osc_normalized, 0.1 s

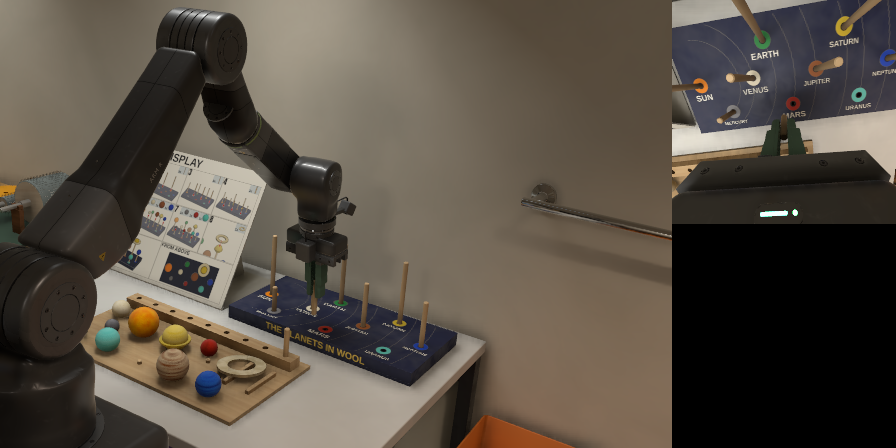R 687 -24 112, 8 0 -100, -8 -100 -1, 9. Base. Camera -483 -713 731, 82 46 -34, 51 -86 7

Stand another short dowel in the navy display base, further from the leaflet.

[0.022, -0.025, -0.037, -0.011, 0.003, -0.006, 1.00, 0.000, 0.000, 0.000]
